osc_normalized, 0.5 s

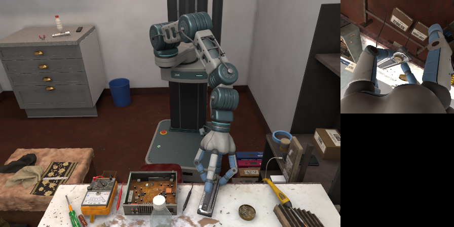R 729 186 22, 45 -7 -89, 16 99 0, 35, tips 0 -26 157, 103 0 153, 0 27 157, -109 0 151. Camera 1348 179 652, -83 -17 -52, -17 98 -4

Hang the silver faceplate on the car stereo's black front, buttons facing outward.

[-0.159, -0.055, 0.002, -0.001, 0.003, 0.407, 0.75, 0.000, 0.000, 0.000, -0.011, 0.000, 0.007, 0.000, 0.009, 0.002, -0.004, 0.000, -0.003]
